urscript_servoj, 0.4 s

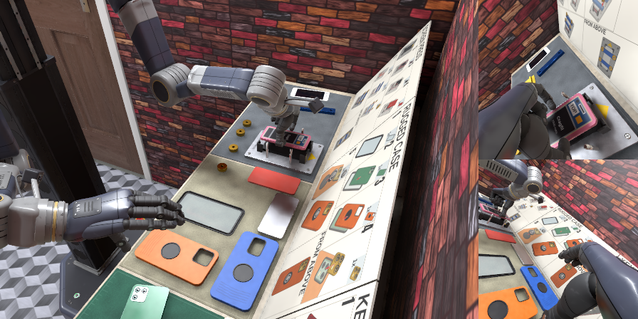R joints 82 4 -46 109 69 -86 -65, 436 -226 143, 40 36 -85, 63 56 53, 96, tips 15 -12 123, 21 106 124, 4 106 125, -13 107 122, -28 104 102. L joints -16 36 4 68 -41 -107 92, 534 217 55, 1 0 -100, -1 -100 0, 33, tips 15 -14 111, 16 -79 111, 6 -45 63, -10 -43 56, -22 -42 51. Torso joints 609. Base. Camera 755 -508 635, -34 67 -66, 91 42 -3
servoj([1.4391, 0.0720, -0.8090, 1.9003, 1.2075, -1.5031, -1.1376]) # right
rq_move(0) # right
set_thumb([0.015, -0.012, 0.123]) # right
set_index([0.021, 0.106, 0.124]) # right
set_middle([0.004, 0.106, 0.125]) # right
set_ring([-0.013, 0.107, 0.122]) # right
set_little([-0.028, 0.104, 0.102]) # right
servoj([-0.2778, 0.6243, 0.0635, 1.1787, -0.7071, -1.8716, 1.6031]) # left
rq_move(168) # left
set_thumb([0.015, -0.014, 0.111]) # left
set_index([0.016, -0.079, 0.111]) # left
set_middle([0.006, -0.045, 0.063]) # left
set_ring([-0.010, -0.043, 0.056]) # left
set_little([-0.022, -0.042, 0.051]) # left
set_torso([0.609])
set_base([0.000, 0.000, 0.0000])

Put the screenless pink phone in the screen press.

servoj([-0.2784, 0.6224, 0.0674, 1.1507, -0.6999, -1.8571, 1.6142]) # left
rq_move(209) # left
set_thumb([0.016, -0.028, 0.107]) # left
set_index([0.018, -0.065, 0.107]) # left
set_base([0.000, 0.000, -0.0001])
